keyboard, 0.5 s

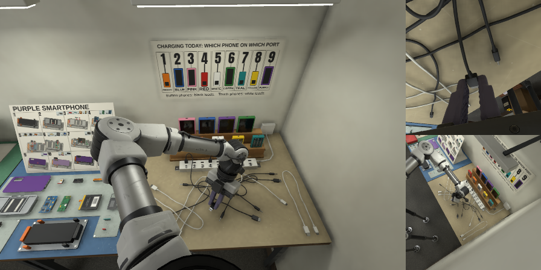R 41 672 336, -29 89 -36, 78 1 -63, 15. Base. Head -3 44. Camera 725, 0 69 72, 100 0 0

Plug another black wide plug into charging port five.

> d13 r84 w57 i25 q14 l15 x15
